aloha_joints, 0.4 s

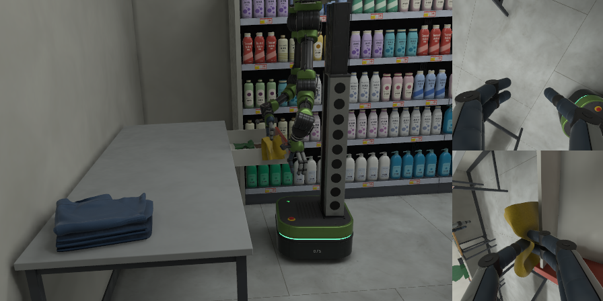R joints -49 -4 77 91 -47 75, 278 222 821, -5 63 -77, 11 -76 -63, 0, tips 0 -4 144, 12 8 146, -12 8 146. L joints 82 23 58 20 -101 34, 181 721 805, -1 23 -97, 45 -86 -21, 53, tips 0 36 146, 12 -35 147, -12 -35 147. Torso joints 718. Base. Camera 355 2466 1452, 8 -95 -30, -100 -7 -4
[1.431, 0.399, 1.017, 0.345, -1.765, 0.587, 0.42, 0.000, 0.036, 0.146, 0.012, -0.035, 0.147, -0.012, -0.035, 0.147, -0.847, -0.070, 1.351, 1.588, -0.823, 1.312, 0.00, 0.000, -0.004, 0.144, 0.012, 0.008, 0.146, -0.012, 0.008, 0.146, 0.718, 0.000, 0.000, 0.000]

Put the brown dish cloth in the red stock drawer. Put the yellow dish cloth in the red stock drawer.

[1.431, 0.399, 1.016, 0.345, -1.764, 0.587, 0.43, 0.000, 0.035, 0.146, 0.012, -0.035, 0.147, -0.012, -0.035, 0.147, -0.766, -0.105, 1.322, 1.618, -0.901, 1.229, 0.00, 0.000, 0.022, 0.127, 0.012, -0.014, 0.135, -0.012, -0.013, 0.136, 0.718, 0.000, 0.000, 0.000]
